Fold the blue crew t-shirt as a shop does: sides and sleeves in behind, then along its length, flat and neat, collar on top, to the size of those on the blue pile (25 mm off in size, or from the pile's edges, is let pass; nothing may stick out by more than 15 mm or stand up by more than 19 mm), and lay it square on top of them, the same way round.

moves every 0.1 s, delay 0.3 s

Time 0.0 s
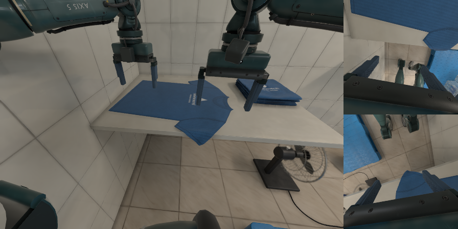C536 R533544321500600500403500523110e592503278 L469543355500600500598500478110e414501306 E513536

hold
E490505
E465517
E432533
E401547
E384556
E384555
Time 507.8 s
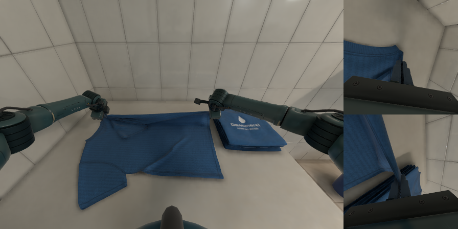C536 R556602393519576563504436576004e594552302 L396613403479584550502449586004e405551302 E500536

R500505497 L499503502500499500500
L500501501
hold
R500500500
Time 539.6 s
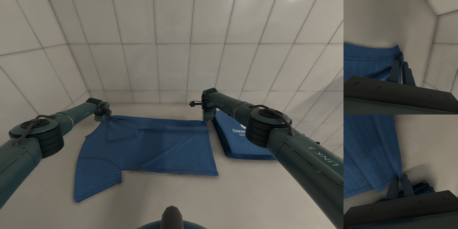C536 R551621396510597523508476597014e560555311 L393619411478577560508440580015e415559305 E500536

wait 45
R500499500 L500499500
R500499501500500500510 L500497501500500500510
R500498501 L500496502
R500498501500500500514 L500496502500500500513
R501496501 L500496501
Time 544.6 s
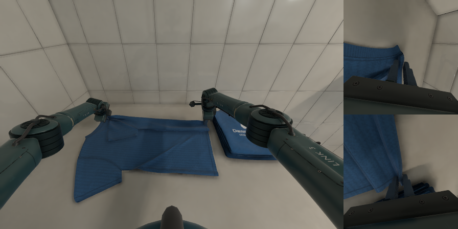C536 R551621396510597523508476597014e560554311 L393619411478577560508440580015e415559305 E500536

R500493501 L500494501
R500488501 L500490501
R499483501 L500485501
R498480499499500500500 L500481500
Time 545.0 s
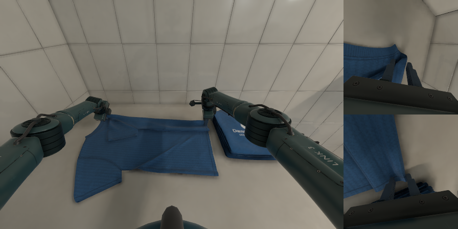C536 R551620397510597523508476597030e560553312 L393617411478577560508440580030e415558306 E500536

R497478497498500500500 L501480498498500500500
R496478494497500500500 L502480495496500500500
R496482493496500500500 L502483493496500500500
R498489495 L501490495
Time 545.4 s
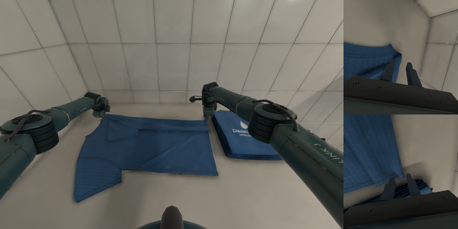C536 R550612397510597522508477597030e562549312 L394610411478577560508441580030e411553305 E500536

hold
hold
hold
B499500500
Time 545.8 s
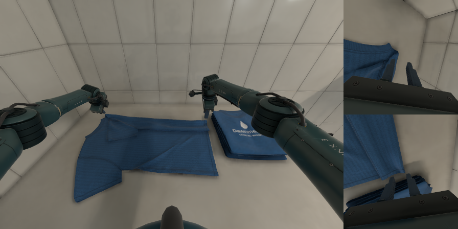C536 R549606394510598518508481598030e563546312 L394604409478580556508444583030e408549304 E500536

B492500500
B479500500
L500498498 B466500501
B454500501
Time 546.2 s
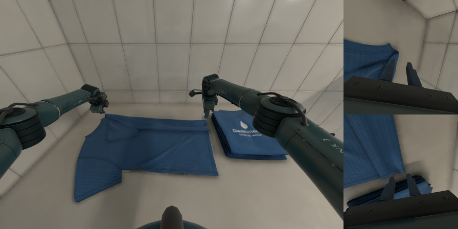C536 R549606394510598518508481598030e563546312 L394605409478580556508444583030e408549304 E500536

B446500501
B441500500
B440500500
B441500501
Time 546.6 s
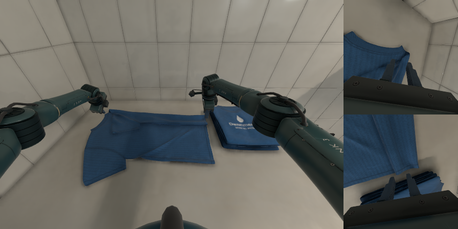C536 R549606394510598518508481598030e563546312 L394605409478580556508444583030e408549304 E500536

B446500501
B454500501
B464500500
B477500500
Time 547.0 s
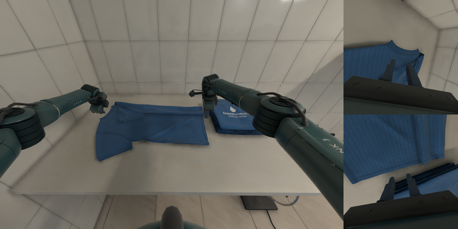C536 R549606395510598519508481598030e563546313 L394604409478580556508444582030e408549304 E500536

B491500500
hold
hold
hold
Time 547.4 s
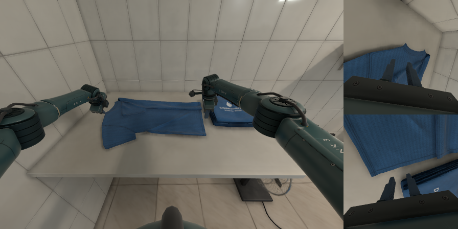C536 R549605395510598519508480598030e563546313 L394604409478580556508444582030e408549305 E500536

hold
hold
hold
R499500497499500500518 L503500494498500500518
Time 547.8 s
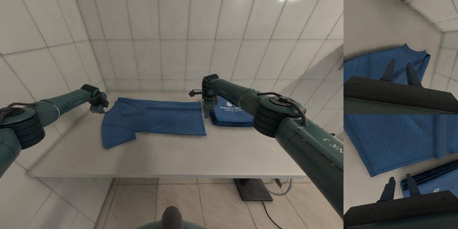C536 R549606394510598518508481598030e563546312 L394604409478580556508444583030e408549304 E500536

R498500494 L506500487496501500500
R498500491498500500500 L508500482495501500500
R498501490497500500500 L510501479493501500500
R497502489497500500500 L511502475492501499500
R496503488497499500500 L512501473491502499500
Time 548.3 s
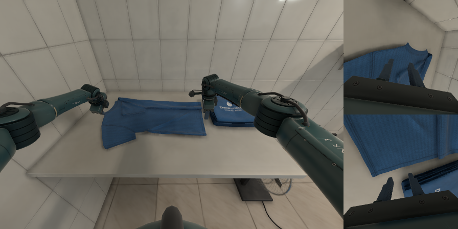C536 R549606393510598517508482598048e566546312 L396605405479582553509447585048e403547302 E500536

R497503487497499500500 L513501470490502500500
R496504487496500500500 L514502468489502500500
R496504488496500500500 L513502468489502499500
R495505488496499500500 L513503467489501499500
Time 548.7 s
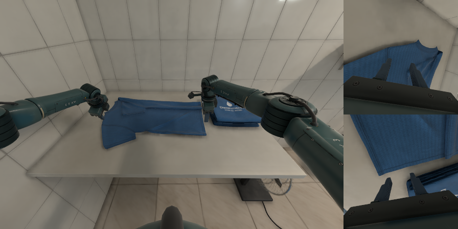C536 R547607388510599513507486599048e570546311 L401605394480588543510458590048e396544298 E500536

R496505489496500500500 L513503466488501499500
R496506490496500500500 L513503467488502499500
R496507491497500500500 L512504469490502499500
R496508491497500500500 L511506470491502499500
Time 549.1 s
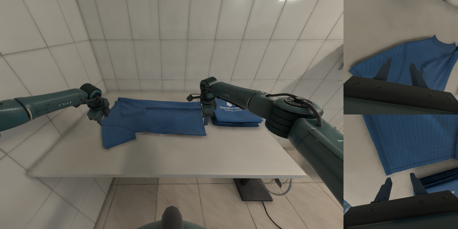C536 R545609382510599507507492599048e571546311 L407606379482594529512473596048e392542294 E500536

R497509492 L510510472491502499500
R497510493498500500500 L509513474491501499500
R497510495498500500500 L508514477493501499500
R497509496498500500500 L507513479494501499500
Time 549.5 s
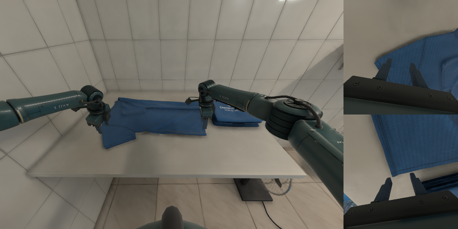C536 R544612378510599502507497600048e572548311 L412608366484598515515487598048e389541291 E500536

R498507497 L505511483495501499500
R499506498 L504509487496501499500
R499503499 L502505493
hold
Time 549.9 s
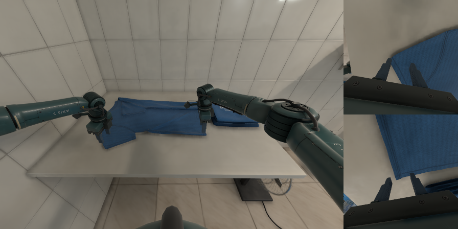C536 R543616376510599500507499600048e571550311 L416614356485599505517497599048e387543290 E500536

L500500500
R500500500
hold
R500502499 L500503500500500499500
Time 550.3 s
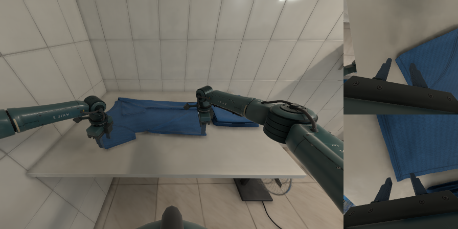C536 R542617376510599500507499600048e571550311 L416616354486599503517500599048e387544290 E500536

R500505499 L500506500
R500507499 L500508499501500499500e499499499
R500508498501500501500 L500509499501500498500
R500509498 L500509499501500498500
R501509498501500501500 L500510498501500498500
R500508498501499501500 L501509499
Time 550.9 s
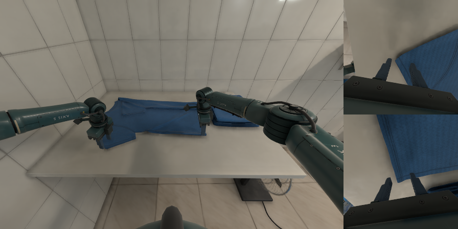C536 R542620375510599500507499600048e572552310 L416619353488599503517499598048e387545289 E500536

R501506499 L500507499
R500503500501500500500
L500501500500500499500
L500500500
